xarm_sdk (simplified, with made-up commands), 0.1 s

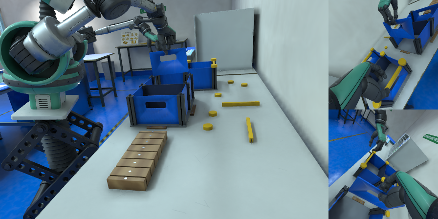R 527 145 1048, 10 5 -99, 41 91 9, 0, tips 15 38 124, 24 52 125, 6 53 125, -10 42 56, -22 42 51. L 500 431 1008, 0 -1 -100, -70 71 0, 26, tips 15 -26 124, 23 -67 126, 6 -67 125, -10 -40 66, -21 -39 59. Base. Camera 344 -993 1184, 11 93 -35, 98 -16 -10
right.set_servo_cartesian([527.1, 145.5, 1048.1, 174.8, 4.0, 155.4])
right.set_gripper_position(0)
right.move_thumb(15.4, 38.2, 123.7)
right.move_index(24.0, 51.8, 124.9)
right.move_middle(6.5, 53.1, 124.6)
right.move_ring(-10.5, 42.1, 56.1)
right.move_little(-22.0, 41.6, 50.9)
left.set_servo_cartesian([500.4, 431.4, 1008.4, -179.8, -0.3, -135.3])
left.set_gripper_position(228)
left.move_thumb(15.1, -26.3, 124.2)
left.move_index(23.4, -67.2, 125.6)
left.move_middle(5.9, -66.9, 125.2)
left.move_ring(-10.0, -39.9, 66.4)
left.move_little(-21.4, -39.2, 59.5)
base.move(0.0, 0.0, 0.0)

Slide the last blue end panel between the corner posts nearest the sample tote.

right.set_servo_cartesian([527.4, 145.7, 1042.7, 174.6, 4.1, 155.4])
right.set_gripper_position(1)
right.move_thumb(17.3, 45.2, 121.7)
right.move_index(22.7, 48.2, 124.2)
right.move_middle(6.2, 50.2, 123.3)
right.move_ring(-10.7, 42.2, 55.9)
right.move_little(-21.6, 41.5, 50.9)
left.set_servo_cartesian([500.4, 431.3, 1008.5, -179.8, -0.3, -135.3])
left.set_gripper_position(229)
left.move_thumb(15.3, -26.7, 124.2)
left.move_index(23.4, -67.4, 125.6)
left.move_middle(5.9, -67.1, 125.2)
left.move_ring(-9.7, -40.1, 66.6)
left.move_little(-21.1, -38.4, 59.6)
base.move(0.1, 0.0, 0.0)
